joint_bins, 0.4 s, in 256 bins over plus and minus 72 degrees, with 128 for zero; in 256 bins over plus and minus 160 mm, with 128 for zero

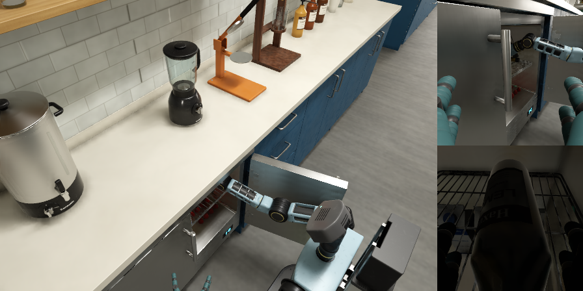R joints 64 -13 -7 42 -11 -46 103, 807 -80 587, 88 8 -47, 8 -100 -1, 112, tips 19 -66 131, 19 67 131, -19 66 131, -19 -66 131. L joints -4 35 51 115 -63 87 -136, 400 359 694, 59 -80 -7, -81 -59 -3, 112, tips 19 66 131, 19 -66 131, -19 -66 131, -19 66 131. Torso joints 233. Camera 3 690 1871, 46 -57 -69, -77 -63 0

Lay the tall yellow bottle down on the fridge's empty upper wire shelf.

95 135 116 189 130 107 127 255 128 128 128 128 128 128 128 128 128 128 128 128 128 128 128 128 128 128 128 255 128 128 128 128 128 128 128 128 128 128 128 128 128
